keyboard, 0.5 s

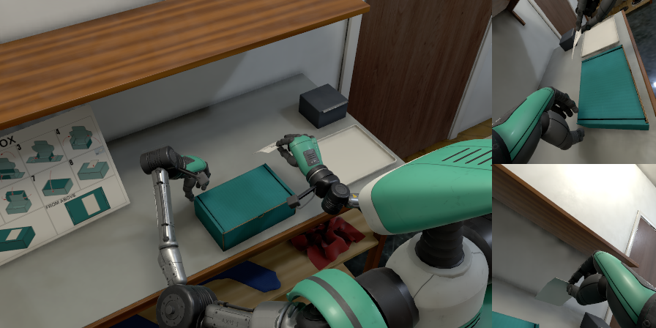R 84 920 1000, -48 47 74, -16 -88 45, 0, tips 15 40 124, 17 50 125, 6 45 63, -10 43 56, -22 42 50. L -133 981 896, 0 100 1, -49 1 -87, 31, tips 15 -24 124, 21 -70 126, 4 -70 125, -13 -71 122, -27 -72 109. Base. Camera 1110, 0 70 71, 100 1 0

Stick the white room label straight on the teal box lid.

R> a62 r1 s64 thumb 1 1 0
